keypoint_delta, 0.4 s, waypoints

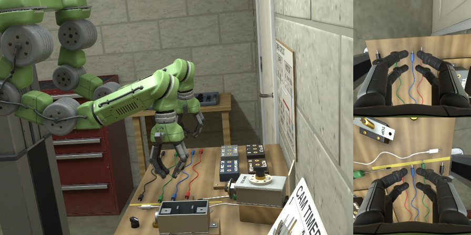R -64 452 1114, -2 100 -8, -97 0 23, 17, tips 18 -17 146, 18 16 147, -18 16 147, -18 -16 147. L 9 458 1509, 4 98 20, 98 0 -21, 16, tips 18 17 146, 18 -16 146, -18 -16 146, -18 16 146. Base. Camera 544, -3 25 97, 99 10 0

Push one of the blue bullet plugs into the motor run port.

R500500500504499499495499501t500499500i500500500m500500500r500500500 L486541436519447607528448605t500501500i500500500m500500500r500500500 B500500500
